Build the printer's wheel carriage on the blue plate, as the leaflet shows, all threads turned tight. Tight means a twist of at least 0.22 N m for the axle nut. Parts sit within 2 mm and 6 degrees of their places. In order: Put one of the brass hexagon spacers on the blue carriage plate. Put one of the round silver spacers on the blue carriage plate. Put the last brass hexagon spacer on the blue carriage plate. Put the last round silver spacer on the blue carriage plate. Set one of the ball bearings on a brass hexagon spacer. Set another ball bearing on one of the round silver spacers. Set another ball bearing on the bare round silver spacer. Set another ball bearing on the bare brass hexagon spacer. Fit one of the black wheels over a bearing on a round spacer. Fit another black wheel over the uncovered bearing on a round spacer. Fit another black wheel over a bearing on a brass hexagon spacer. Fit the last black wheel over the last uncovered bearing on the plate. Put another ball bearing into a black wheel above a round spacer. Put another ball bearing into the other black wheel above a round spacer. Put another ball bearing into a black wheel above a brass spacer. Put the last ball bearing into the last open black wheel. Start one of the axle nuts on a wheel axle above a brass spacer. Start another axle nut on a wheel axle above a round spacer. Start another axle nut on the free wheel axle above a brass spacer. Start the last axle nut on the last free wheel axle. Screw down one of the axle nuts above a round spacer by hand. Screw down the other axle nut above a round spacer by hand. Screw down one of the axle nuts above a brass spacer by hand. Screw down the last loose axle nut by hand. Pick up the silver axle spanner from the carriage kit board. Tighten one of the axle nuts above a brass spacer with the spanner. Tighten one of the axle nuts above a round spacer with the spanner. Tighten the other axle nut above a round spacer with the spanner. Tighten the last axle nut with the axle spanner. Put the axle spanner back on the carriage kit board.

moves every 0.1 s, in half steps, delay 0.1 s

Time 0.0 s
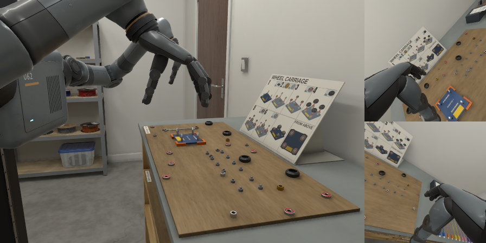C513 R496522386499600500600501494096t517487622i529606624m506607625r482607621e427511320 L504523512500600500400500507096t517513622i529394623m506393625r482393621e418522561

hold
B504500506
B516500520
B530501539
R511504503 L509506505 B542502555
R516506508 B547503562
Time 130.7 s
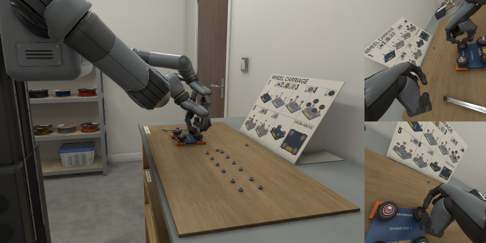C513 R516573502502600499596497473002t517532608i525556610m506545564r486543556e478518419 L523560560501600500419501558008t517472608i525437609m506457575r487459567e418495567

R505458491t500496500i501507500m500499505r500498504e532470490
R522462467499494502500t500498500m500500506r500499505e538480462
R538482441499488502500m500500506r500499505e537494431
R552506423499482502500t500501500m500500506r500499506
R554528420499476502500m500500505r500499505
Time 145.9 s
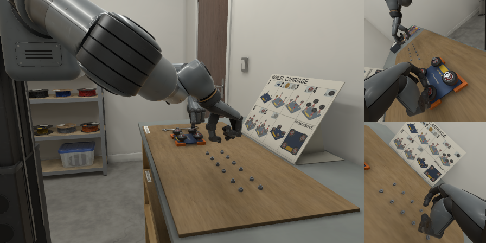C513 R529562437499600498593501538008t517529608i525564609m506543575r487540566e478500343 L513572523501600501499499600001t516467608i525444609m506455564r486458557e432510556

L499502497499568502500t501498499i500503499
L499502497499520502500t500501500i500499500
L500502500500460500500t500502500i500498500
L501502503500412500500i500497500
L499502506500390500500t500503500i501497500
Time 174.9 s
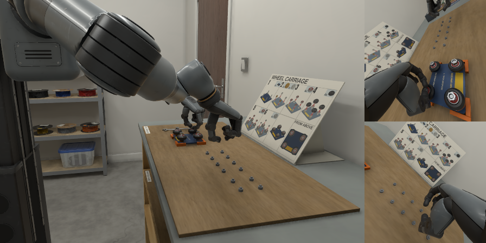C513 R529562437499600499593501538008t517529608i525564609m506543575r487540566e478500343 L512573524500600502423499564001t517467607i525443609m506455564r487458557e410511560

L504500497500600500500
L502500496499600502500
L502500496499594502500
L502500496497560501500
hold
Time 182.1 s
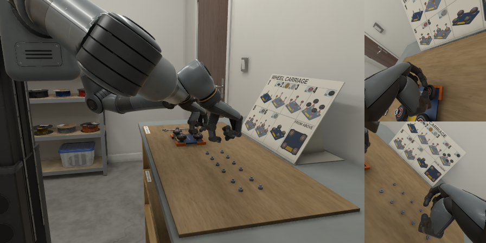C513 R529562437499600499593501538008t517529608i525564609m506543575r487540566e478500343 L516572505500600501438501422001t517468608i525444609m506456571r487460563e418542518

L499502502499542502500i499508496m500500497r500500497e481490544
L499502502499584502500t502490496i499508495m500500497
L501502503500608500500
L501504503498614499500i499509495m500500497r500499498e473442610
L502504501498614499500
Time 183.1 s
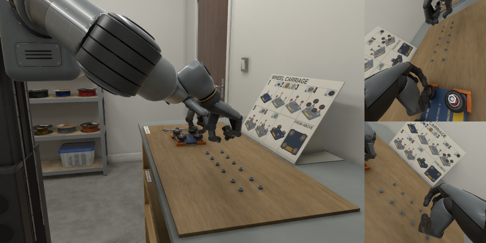C513 R529562437499600498593501538008t517529608i525564609m506543575r487540566e478500343 L517572504500600502421499561001t516467608i525444609m506456564r487458557e418515557

L503504499498610499500
L503502499498614499500
L503502499497614501500
L502502496499612502500t502491496i499508496r500499499
L502502496500580500500t501496498i500504498
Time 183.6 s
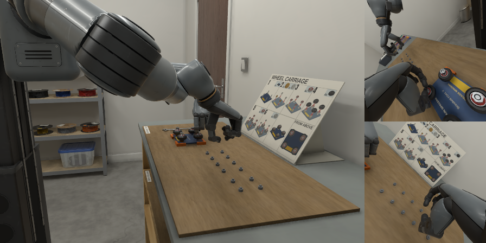C513 R529562437499600498593501538008t517529608i525564609m506543575r487540566e478500343 L517572503502600500520500598001t516467608i525443609m506455563r487458557e445507552

L503502495500538500500t500501500i500500499r500501500
L504502497500478500500i500499500r500501501
R500500500 L505502498500424500500t499502500i500498500
L501502503500396500500t499503500i500497500
L497500505500388500500t500504500i500497500
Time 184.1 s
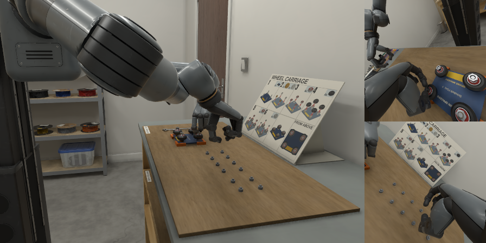C513 R530562437499600499593502538008t517529608i525564609m506543575r487540566e478500343 L518573503501600501510499599003t516468608i525442609m506455563r487458557e438508555

L497500505500388500500t500502500i500497500m500500501
L499500502498394499500t501500500i500497500m500501502r500500502
L501500498499396497500m500501504r500501503
L501498498499396497500t501499500m500500506r500501505e430560474
L499498497499396497500m500500506r500501505
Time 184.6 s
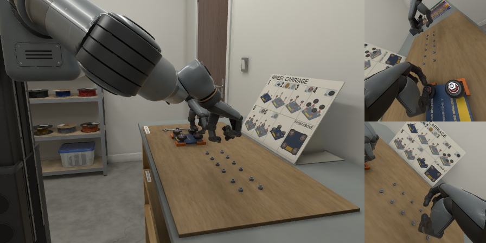C513 R530562437499600498593502538008t517529608i525564609m506543575r487540566e478500343 L517573504499600502422498563007t517470607i525438609m506456566r487459560e418514557

L497498501499392497500m500500506r500501505
L497498501501388498500m500500504r500500504
L499500502503386499500m500500503
L499500502503386499500t500496500i499504500m500500502r500500502
L498500499503386499500t500495500
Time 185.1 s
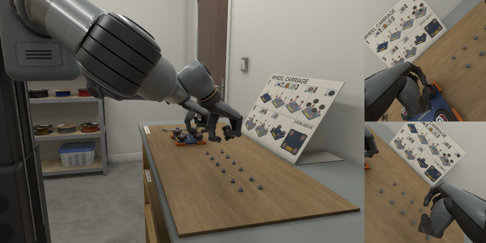C513 R529562437499600498593502538008t517529608i525564609m506543575r487540566e478500343 L517573505499600500402499478006t517470607i525438609m506456573r487460566e412533539

L496498498503404499500i499505500e542534409
L497498496503446499500t501501500i500505500
L501500498502482501500t501501500i500501500
L500502500t501498498i500504497m500500499r500500499
Lt501495498m500500497r500500497
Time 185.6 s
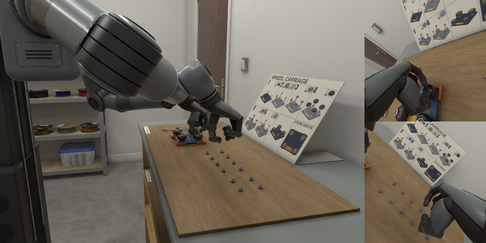C513 R530562437499600498593502538008t517529608i525564609m506543575r487540566e478500343 L516572505499600500436500423002t517468608i525443609m506456575r487460567e418541521

Lt500495498
Li500504498m500500497r500500497
Lm500500497r500500497
L499500502500502500500m500500497r500500497
L499500502500536500500m500500497r500500497
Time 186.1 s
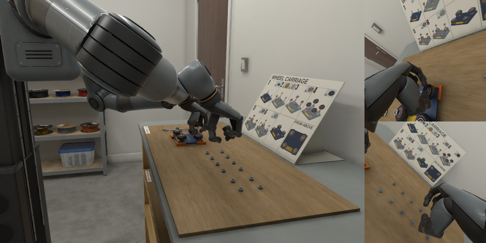C513 R530562437499600499593502538008t517529608i525564609m506543575r487540566e478500343 L516573505499600501436500423001t517467607i525442609m506456571r487460563e419541521

L501502503500582500500i500505498m500500497r500500497
L501502503500608500500t501495498m500500497e460454606
L501502503498612499500t502493498i500506497m500500497r500499498
L502502501498612499500i499507496m500500497r500499498
L503502499498614499500t501492497i499508495m500499498
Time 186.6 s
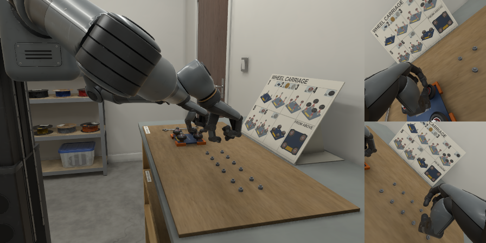C513 R529562437499600499593501538008t517529608i525564609m506543575r487540566e478500343 L516573505499600501402500482001t517467607i525443609m506456566r487460559e412532540

L503502499498610499500t501491497i499509495r500499499
L504502500500606500500t502491497m500499499r500499499
L504502502499602502500
L504502502499602502500r500499499
L504502500500606500500e577474491
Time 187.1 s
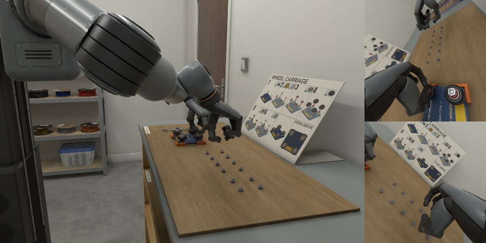C513 R529562437499600498593501538008t517529608i525564609m506543575r487540566e478500343 L517573504501600502432499573001t516466607i525443609m506455564r487458557e423509560

L505502498498610499500
L504502497497614501500
L504502497499616502500
L503500495499594502500t501495498i499505497
L503500495499552502500t500499500i500501500
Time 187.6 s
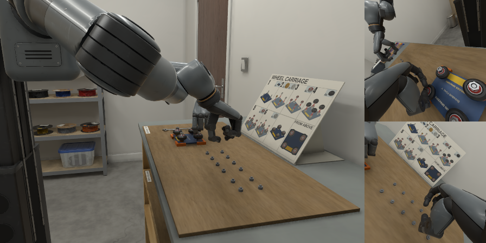C513 R529562437499600498593501538008t517529608i525564609m506543575r487540566e478500343 L517572504502600500534499594001t516466607i525443609m506455563r486457556e448505551

L503500495500496500500t500501500i500499500
L501502498500438500500t499502500i500498500
L501502503500402500500t499503500i500497500
L499502506500390500500t500503500i500497500e413496549
L500500504500388500500
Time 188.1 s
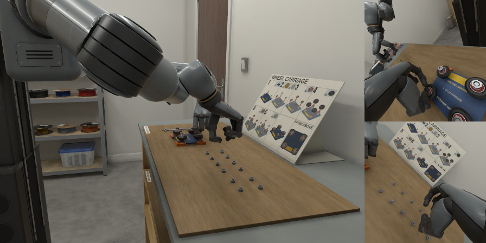C513 R530562437499600498593502538008t517529608i525564609m506543575r487540566e478500343 L518573503501600501498499600004t516468607i525441609m506455563r486457556e436506557

L499500502498392499500t501500500i500498500m500501505r500502504e412520521
L498498499499396497500m500500506r500501505e415546498
L498498499499396497500m500500506r500500506
L500498500499396497500t501497500i500503500m500500508r500501507
L499498502499392497500t501498500i500505500m500501506
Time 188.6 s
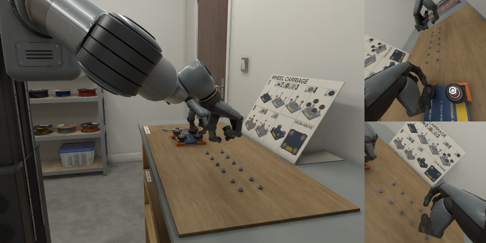C513 R530562437499600499593502538008t517529608i525564609m506543575r487540566e478500343 L517573504500600501421499562006t516469607i525438609m506455569r487458561e419513558

L499498502501394498500t501500500
L500498500501432498500i500505500
Lt500499499i500501499
Lt501495499i500504498m500500498r500500499
Lt501494498i500504497m500500497r500500497
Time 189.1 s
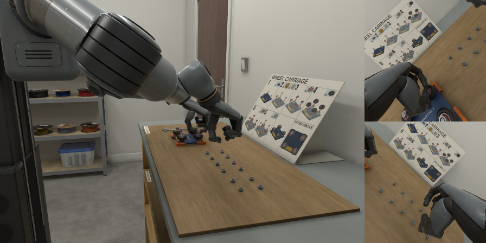C513 R530562436499600499593502538008t517529608i525564609m506543575r487540566e478500343 L517572505500600501400500497001t517468607i525444608m506456575r487460566e412529544

Lt501493498
Li500506497m500500497r500500497
L500502500500506500500t501492497m500500497r500500497
L502502501500546500500i500507496m500500497
L502504501500588500500t501491497i499508496m500500497r500500497
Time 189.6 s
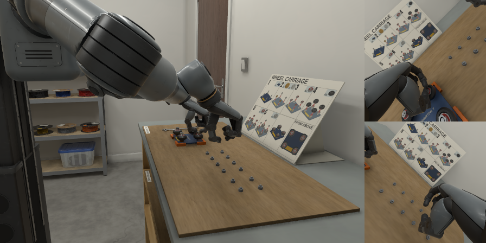C513 R529562437499600499593501538008t517529608i525564609m506543575r487540566e478500343 L517572505500600501400500499001t517467607i525444609m506456571r487460562e412529545

L502504501500604500500
L504504502500604500500t502490496i500509495m500500497r500499497e560412557
L504504502500602500500
L504504502500602500500m500500497r500499498e573456507
L504504502499606502500
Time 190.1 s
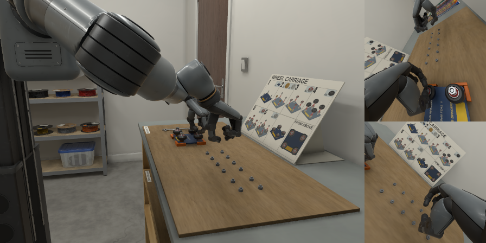C513 R529562437499600498593501538008t517529608i525564609m506543575r487540566e478500343 L517572504501600501436500576001t517467607i525444609m506456566r487459558e423508560

L504504500499612502500
L504502500500614500500t501491496m500499499r500499499
L504502497500614500500i499508495m500499499
L504502497499586502500t501496498i500504498
L504502497499542502500t500501500i500501500m500501501r500501501
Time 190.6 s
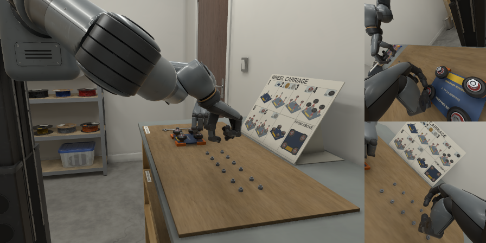C513 R529562437499600498593501538008t517529608i525564609m506543575r487540566e478500343 L517572503502600500531499595001t517467607i525443609m506455564r486458557e446505552

L504502497500484500500i500499500m500501501
L505502498500430500500t499502500i500498500
L503502504500398500500t500503500i500497500
L499500506500388500500t500503500i500497500
L497500505500388500500
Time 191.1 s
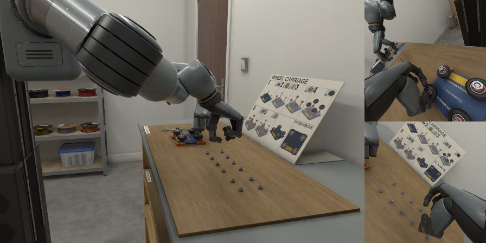C513 R530562437499600499593502538008t517529608i525564609m506543575r487540566e478500343 L518573503501600501505499600003t517469607i525442609m506456565r487459558e440506555

L499500502499394497500t500499500e415520520
L500500500499398497500t500499500e417544499
L500498500499398497500i500498500m500500505r500501504
L498498499499396497500m500500506r500501505
L497498501501392498500i500499500m500500506r500501506
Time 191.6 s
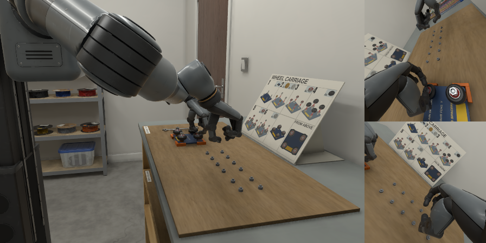C513 R530562437499600498593502538008t517529608i525564609m506543575r487540566e478500343 L518573505500600501420499560005t517469607i525439609m506456566r487459558e419514558

L499498502501388498500m500500505r500500504
L499500502501386498500r500500503
L497500501503386499500t500496500i500504500m500500503r500500503
L496500500503384499500t500495500i500505500
L496500498503400499500t500501500i500505500
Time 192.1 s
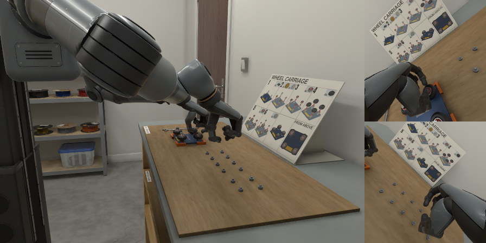C513 R529562437499600498593502538008t517529608i525564609m506543575r487540566e478500343 L516573505500600500412500453004t517468607i525440609m506457574r487460566e414539529

L499500497502442501500i500505500
L501500498502480501500t501500499i500501499
Lt501495498i500503497m500500499r500500498
Li500503497m500500497r500500497
Lt501494499i500505498
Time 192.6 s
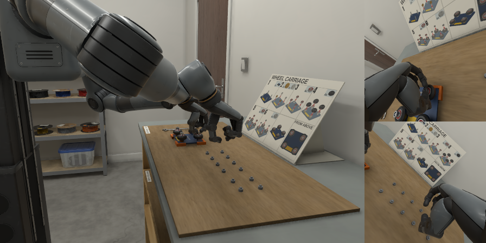C513 R530562437499600498593502538008t517529608i525564609m506543575r487540566e478500343 L516573505500600500434500424002t517469607i525443609m506457574r487460566e418541521

Lt500496499i499504498m500500497r500500497
Lm500500497r500500497
Lm500500497
L499500502500502500500m500500497r500500497
L499502502500534500500
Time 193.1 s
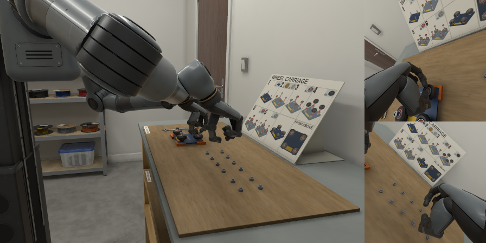C513 R530562437499600498593502538008t517529608i525564609m506543575r487540566e478500343 L516573505500600501434500425001t517468607i525443609m506456569r487460561e418541521

L499502502500578500500m500500497r500499497e467470580
L501502503500604500500t502495498m500500497
L501502503499612502500t502494498i500505497
L502502501499614502500i499506497m500499498r500499499
L503502499498614499500t501493497i499508496r500499499
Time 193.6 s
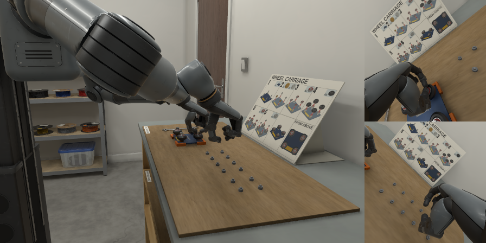C513 R529562437499600498593501538008t517529608i525564609m506543575r487540566e478500343 L517573505499600502400499493001t517467607i525443609m506456565r487459558e412529545

L503502499498610499500t501492497
L502502501498606499500i499509496r500499499
L502502501499602502500t502491497m500500499
L504502502499602502500
L504502502499606502500
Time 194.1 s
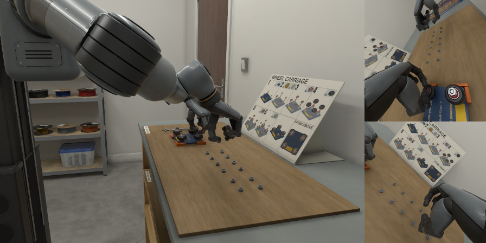C513 R529562437499600498593501538008t517529608i525564609m506543575r487540566e478500343 L517573504501600502440499580001t516467607i525443609m506455564r486457557e427507560

L503502499497608501500
L503502499497612501500
L504502497498616499500
L502502496500598500500t502495498i500505497
L502502496500556500500t500499500i500501500
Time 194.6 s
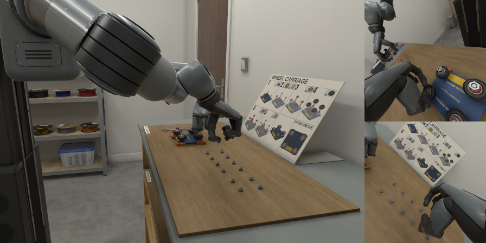C513 R529562437499600498593501538008t517529608i525564609m506543575r487540566e478500343 L517573503502600500526500597001t517467607i525443609m506455563r486457557e445506553

L504502497499504502500t500501500i500499500
L504502497501446503500t499502500i500498500
L502502501502404501500t499503500i500497500
L499502506500388500500t499503500i500497500
R497498501 L499500506499386497500t500503500
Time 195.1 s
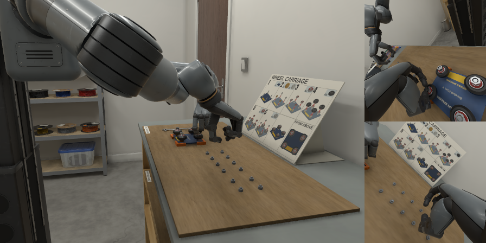C513 R530562437499600498593502538008t517529608i525564609m506543575r487540566e478500343 L518573503501600501503499600004t516469607i525441609m506455563r486457557e437506557

L499500502499392497500t500501500i500497500m500501504r500501503e415510528
L500498500498396499500t501499500m500501505r500501504e417536503
L500498500498396499500m500501507r500502506
L500498500499396497500m500500506r500501505e428574462
L498498499499394497500m500500506r500501505
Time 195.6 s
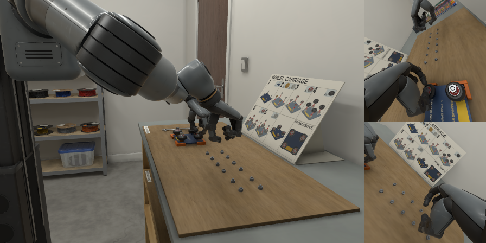C513 R530562437499600499593502538008t517529608i525564609m506543575r487540566e478500343 L517573504499600501424499565006t517470607i525438609m506457568r487459561e420513558

L497500501501388498500
L499498502501386498500
L497500501503384499500t501498500i500503500m500500501r500500502
L497500501503384499500t500496500i499505500
L496500498503390499500t500496500e538544398
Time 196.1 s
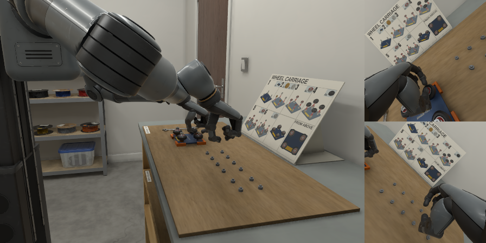C513 R529562437499600498593502538008t517529608i525564609m506543575r487540566e478500343 L517573505499600500405499470005t517469607i525438609m506457574r487460566e412535536

L496500498503428499500t500501500i499505500
L501500498502470501500
Lt501499499i500503498r500500499
Lt501496498i500504497m500500498r500500497
Lt501494498i500504497m500500497
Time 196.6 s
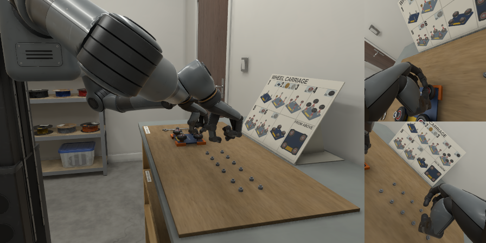C513 R530562437499600498593502538008t517529608i525564609m506543575r487540566e478500343 L516573505499600500433500425002t517469607i525444609m506457574r487460567e418541521

Lr500500497
L499500502500506500500t500495499m500500497r500500497
L499500502500542500500m500500497r500500497
L501500503500584500500m500500497r500500497
L501502503500608500500t502494498i500506497m500500497r500500497e464450606
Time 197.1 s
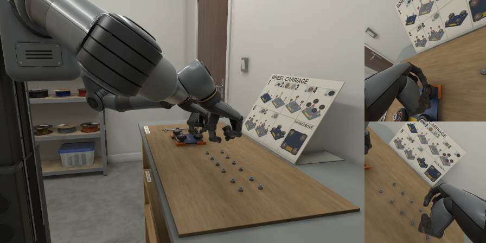C513 R530562436499600499593502538008t517529608i525564609m506543575r487540566e478500343 L516573505499600501419500441001t516467607i525443609m506457570r487459561e414538529

L501502503498614499500m500500497
L502502501498614499500t501493497i499508496m500500497r500499497
L502502501498614499500t501492496m500500497
L502502501498610499500t501491496i499509495m500499498
L504502502500604500500t502491496m500499498r500499499
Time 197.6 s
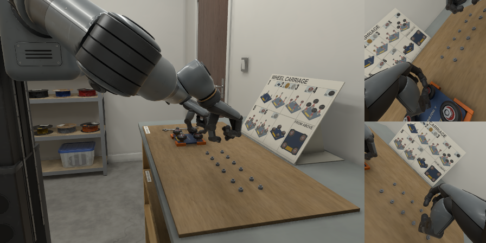C513 R529562437499600499593501538008t517529608i525564609m506543575r487540566e478500343 L517573504500600502405500530001t516467607i525443609m506457565r487459558e413522551

L504502502499602502500e573428534
L505502503499602502500m500499499r500499499
L504502500499606502500
L504502500498610499500
L504500500497614501500
